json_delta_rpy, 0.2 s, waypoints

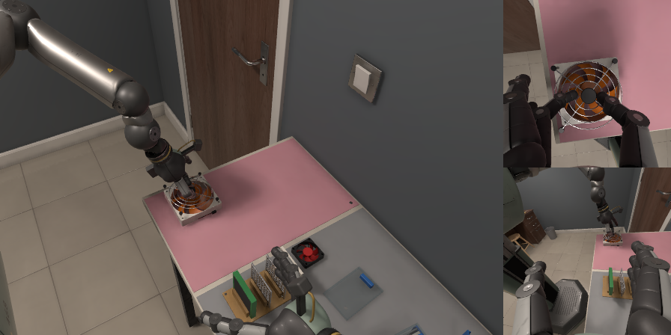R 435 -151 277, -18 92 -33, 98 17 -7, 126, tips 0 -75 145, 23 74 147, 0 74 147, -23 74 147. L 509 268 61, 35 -7 -93, -19 -98 0, 29, tips 0 24 145, 23 -88 140, 0 -22 147, -23 -86 140. Camera 285 -385 846, 37 58 -72, 85 -52 2

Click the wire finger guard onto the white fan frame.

{"right": {"position": {"x": 0.1, "y": 0.1, "z": 0.0}}, "left": {"position": {"x": 0.7, "y": -0.8, "z": -0.3}, "grip": 0.11, "thumb": {"thumb_x": 0.0, "thumb_y": -4.5, "thumb_z": -1.7}, "index": {"index_x": 0.0, "index_y": 0.3, "index_z": 0.2}, "middle": {"middle_x": 0.0, "middle_y": 7.5, "middle_z": -2.6}, "ring": {"ring_x": 0.0, "ring_y": 0.1, "ring_z": 0.0}}}
